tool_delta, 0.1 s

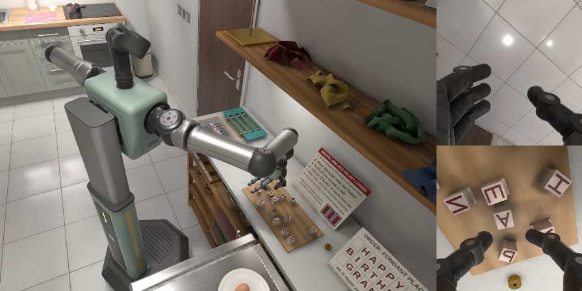R 316 1009 875, -6 100 0, -97 -6 -22, 36, tips 0 -28 145, 23 102 129, 0 26 146, -23 102 129. L -726 1108 1554, -1 100 -1, -87 0 49, 40, tips 0 29 145, 23 -28 147, 0 -28 147, -23 -28 147. Base. Camera 1104, 4 66 75, 100 -6 0

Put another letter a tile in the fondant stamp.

R510496506500500501499t500500500i500499501m500499500r500500501 L500500500500500500501t500500500i500501500m500501500r500501500
